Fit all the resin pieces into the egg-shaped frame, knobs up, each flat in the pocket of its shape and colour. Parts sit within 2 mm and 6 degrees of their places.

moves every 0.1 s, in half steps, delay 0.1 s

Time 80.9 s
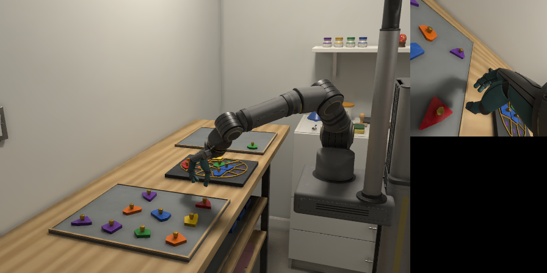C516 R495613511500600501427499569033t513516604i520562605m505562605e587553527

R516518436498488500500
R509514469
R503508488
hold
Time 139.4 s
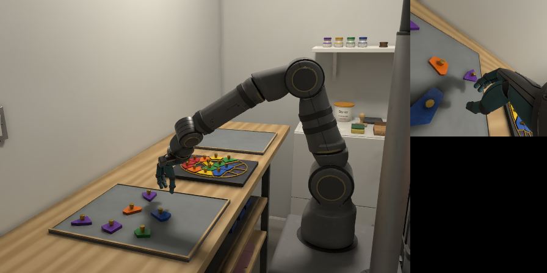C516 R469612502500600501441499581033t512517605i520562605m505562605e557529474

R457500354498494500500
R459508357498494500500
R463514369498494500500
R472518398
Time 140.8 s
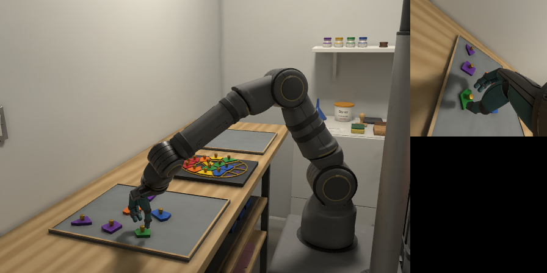C516 R459616463500600500436500577030t512518605i520561605m505561605e545535468

R498520502t500505500i500495500m500495500
R498518502t500505500i500495500m500495500
R500514502t500504500i500495500m500495500
R500510502t500505500i500495500m500495500
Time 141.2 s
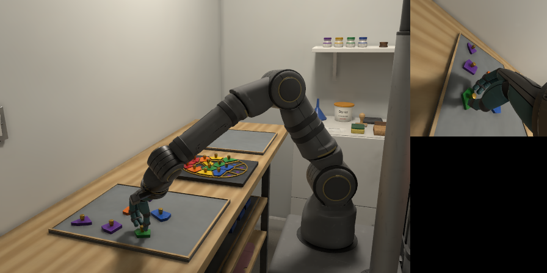C516 R458618463500600500436500577018t512524605i520555605m505555605e543535468

Rt500505500i500495500m500495500
Rt500505500i500495500m500494500
Rt500505500i500495500m500494500
Rt500500499i500494500m500500499
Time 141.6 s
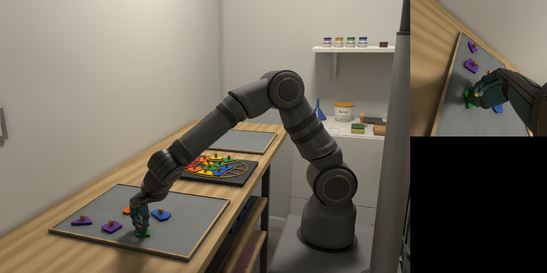C516 R458620464500600500436500577008t513529605i520549606m505550606e543536468

Rt500505498i500498499m500498498
R500498502t501510497i499498499m500496498
R500486502i499499498
R502470504i499497498
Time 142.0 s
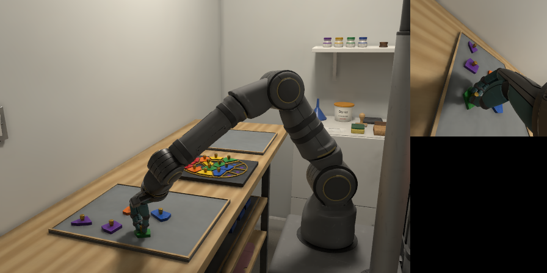C516 R458620463500600500436500577006t512530605i520547606m506549605e543536468

R505450510m499495498
R511440525500498500500
R524448560500498502500
R538466599502496504500
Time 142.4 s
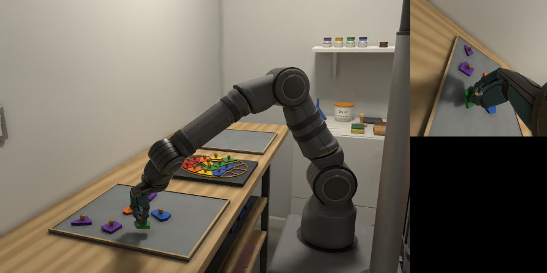C516 R459613465500600500436500576005t513531605i520548605m505549606e547533468

R553486629505494506500
R559494645505494508500t501509497m500495497
R564498652505494508500t501510497i499495499m500494497
R564500654505494506500t501511496
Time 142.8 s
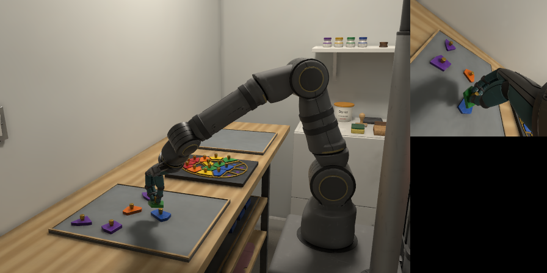C516 R468608488496600502433495574005t513531605i520548605m505548605e562528471

R564500654505494506500i499495498
R562500653505494506500
R562500653505494508500
R561500649507494505500
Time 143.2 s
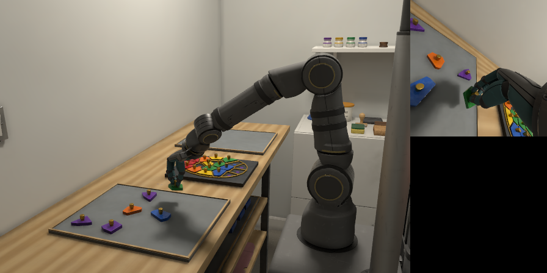C516 R479609515492600505430491571004t513531604i520548605m505548605e568527473

R556500637507494505500
R550498622507494505500
R546498614505494506500
R548498614505494506500
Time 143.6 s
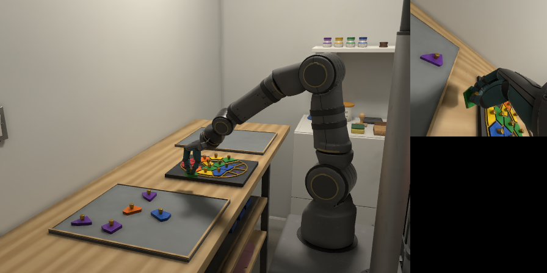C516 R489609539488599507428486568004t513531604i520548605m505548605e567527477

R548498616505494506500e504510560
R549498624507494505500t500509497
R554498637507494505500t500510497
R559504645507494507500t500507498i499497499m500496498
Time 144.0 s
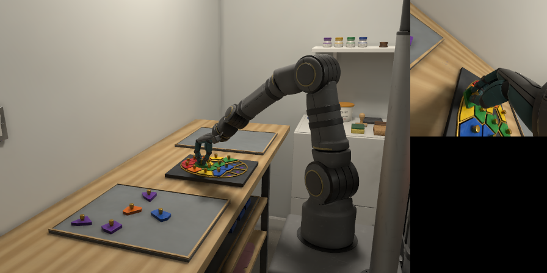C516 R497609560485598509426483565004t513531604i520548605m505548605e568530489

R558514639507494507500t500508497i499496499m500495498
R548522614t500510497
R532528575504496504500t500511496i499495498
R516524541m500494497
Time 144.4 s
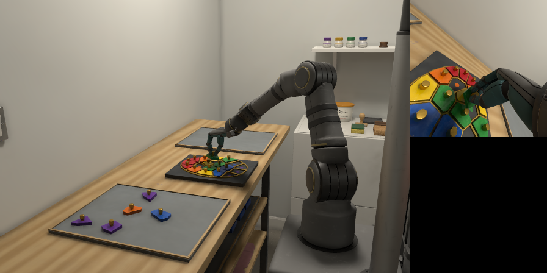C516 R506611583481597511425478562005t513531604i520548605m505549605e572536504

R506516516
R501508506t500507498i500497499m500495498
hold
hold
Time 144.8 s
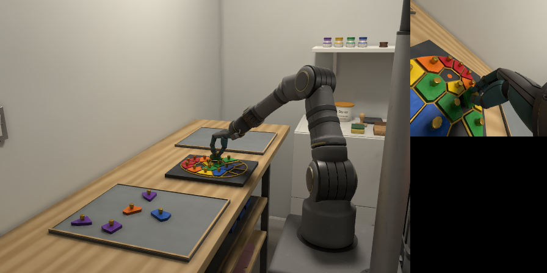C516 R508614586480597512424477561005t512531604i520548605m506549605e573538506

hold
hold
Rt501509497m499495498
R498500498
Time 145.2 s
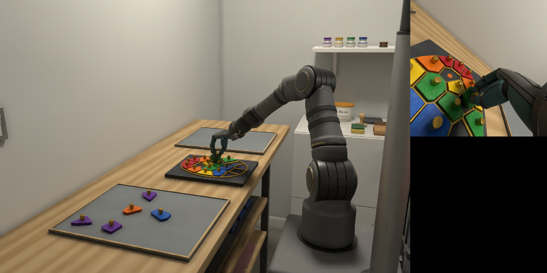C516 R508614586480597512424477561005t512530605i520548605m506549605e573538507

hold
Ri499496499
hold
hold
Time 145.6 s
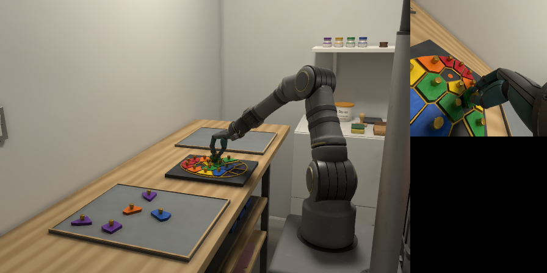C516 R508614586480597512424477561005t513531604i520548605m505549606e573538506

R500506500502502502500
R500512498506506501500
R502514498
R502510498
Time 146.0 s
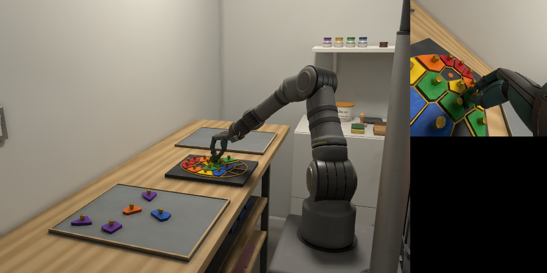C516 R508616586480597515426475563005t513531604i520548605m505549606e575538507

R504506498500500498500
R506504497498500496500
R502504498493500489500
R496504500488500479500t501507498
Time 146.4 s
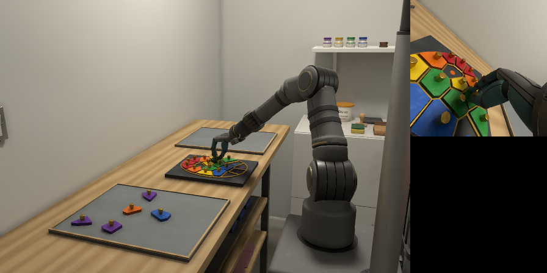C516 R509617585482597514426477563004t513531604i520548605m505549606e573538507

R490506503485500473500
R490508505485500473500t501508498
R494506503490500481500t501509497i499495498m500494497
Rt501510496m500493497
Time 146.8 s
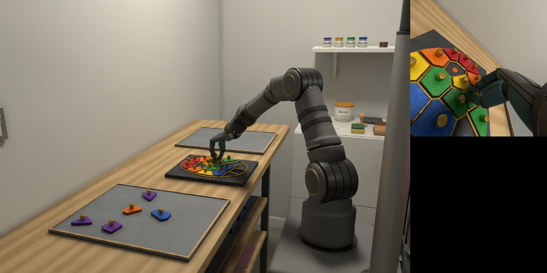C516 R508618586497600506423494564004t513531604i520548605m505549605e562539505

R498502500
hold
hold
Rt500508498i499496499m499495498
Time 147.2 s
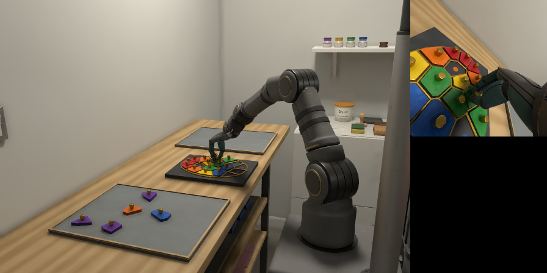C516 R508618586498600505423495564004t513531604i520548605m506548605e562539505

R500500498t500503500i500499500m500498500
R500498498t500499500i500501500m500501500
R500496498i500501500m500501500
R498492500t500498499i500502499m500502499
R498486500t500497500i500502500m500502500
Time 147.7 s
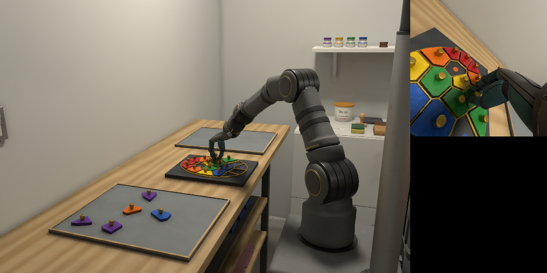C516 R508618586498600505423495564007t513530604i521549605m505550606e562539505

R498476500t500494500i500506500m500506500
R493468495t500489500i500511500m500511500
R477470474500498500500t500490500i500510500
R457478450498494500500
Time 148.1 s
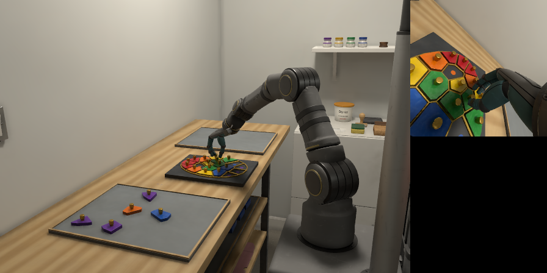C516 R507613585498600505423495564027t513520604i521559605m505560605e561538503

R430490421498488500500
R409496399498484498500
R398500384498484498500
R393498378500484498500
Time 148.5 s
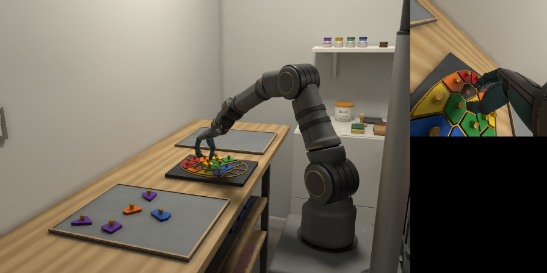C516 R495612571498600504419496558032t513517604i521562605m505562605e560535498

R393500378498482498500
R391500378498482498500
R391500378498482498500
R391498376498482500500
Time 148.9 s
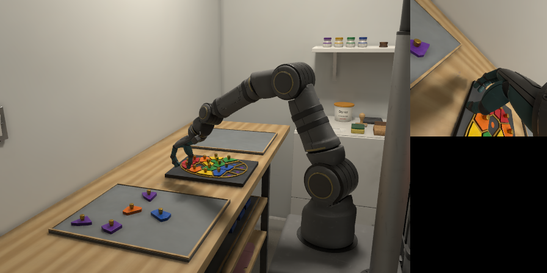C516 R476612549499600503413497550032t513517604i521562605m505562605e555534490

R391498378498482500500
R393500378498482500500
R393500378498482498500
R393500378498484498500
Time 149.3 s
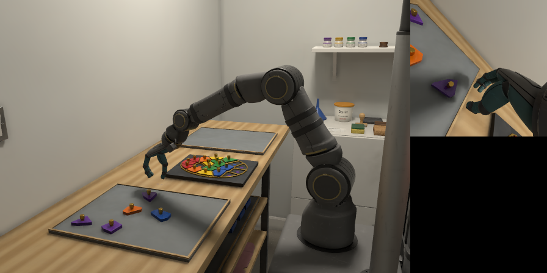C516 R454612524499600502408499538032t513517604i521562605m505562605e545536483

R391500378498484500500
R391500378498484500500
R393500378498482500500
R395500378498482500500
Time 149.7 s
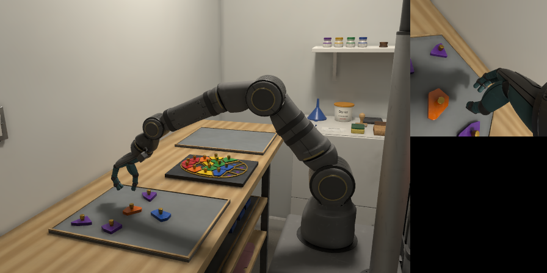C516 R435612502500600501404500529032t513517604i521562605m505562605e533543478

R398506384498482500500
R405512391498484502500
R425518415498488502500
R450520443500492502500
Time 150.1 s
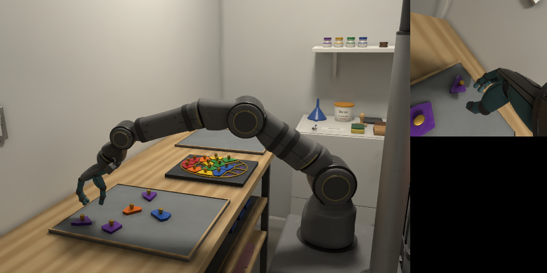C516 R418613483501600500402501519032t513517604i521562605m505562605e522556472

R475514472
R489508491
hold
hold
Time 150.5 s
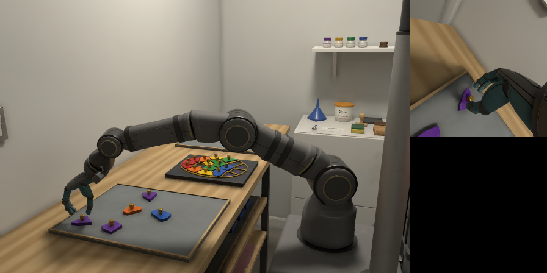C516 R415616479500600501402500518032t513517604i521562605m505562605e519560471

hold
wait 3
R502498504
hold
hold
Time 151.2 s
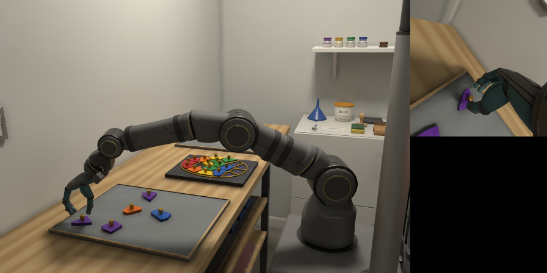C516 R415616479500600500402500518032t513517604i521562605m505562605e519560471

hold
R504506502t500503500i499498500m500497500
R506514501t500505500i499495500m500495500
R506520501m500495500
R504518502t500504500i500496500m500495500
